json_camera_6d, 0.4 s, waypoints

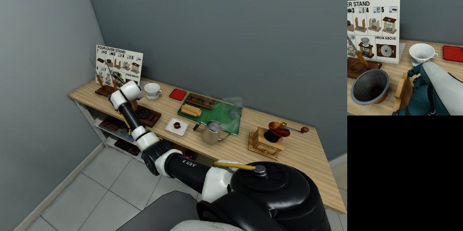R -267 -108 768, -61 37 70, 44 -58 69, 53, tips 13 2 125, 17 96 126, 7 45 62, -10 43 56, -22 42 51. Base. Head -35 44. Camera 630, 3 -69 -73
{"arm": {"position": [-0.267, -0.108, 0.768], "rotation": [-0.664, -0.724, -0.190, 0.436, -0.581, 0.687], "gripper": 0.053, "thumb": [0.013, 0.002, 0.125], "index": [0.017, 0.096, 0.126], "middle": [0.007, 0.045, 0.062], "ring": [-0.010, 0.043, 0.056], "little": [-0.022, 0.042, 0.051]}, "base": [0.000, 0.000, 0.000], "head": [-0.606, 0.770]}

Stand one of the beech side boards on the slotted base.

{"arm": {"position": [-0.253, -0.101, 0.777], "rotation": [-0.591, -0.771, -0.236, 0.425, -0.546, 0.722], "gripper": 0.038, "thumb": [0.015, 0.030, 0.124], "index": [0.018, 0.066, 0.127], "middle": [0.007, 0.045, 0.062], "ring": [-0.011, 0.043, 0.056], "little": [-0.022, 0.042, 0.051]}, "base": [0.000, 0.000, 0.000], "head": [-0.604, 0.771]}
